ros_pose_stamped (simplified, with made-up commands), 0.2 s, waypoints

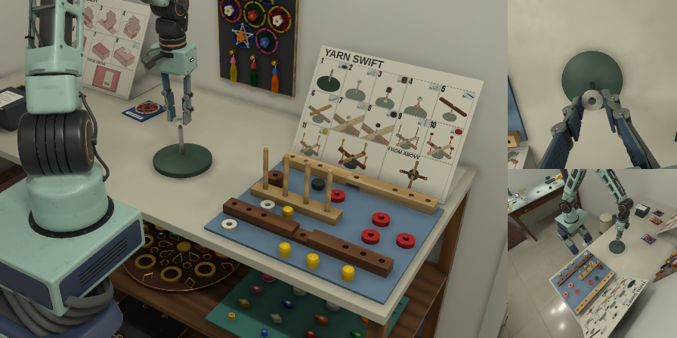R 508 116 925, 1 0 -100, -10 99 -1, 33. Base. Camera -554 -721 1610, 73 43 -54, 50 -86 0
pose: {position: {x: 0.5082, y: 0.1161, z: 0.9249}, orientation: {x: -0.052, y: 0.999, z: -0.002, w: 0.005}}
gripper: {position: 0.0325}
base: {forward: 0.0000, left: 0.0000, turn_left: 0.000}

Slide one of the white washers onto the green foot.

pose: {position: {x: 0.5073, y: 0.1158, z: 0.9209}, orientation: {x: -0.052, y: 0.999, z: -0.002, w: 0.005}}
gripper: {position: 0.0283}
base: {forward: -0.0002, left: 0.0001, turn_left: 0.000}
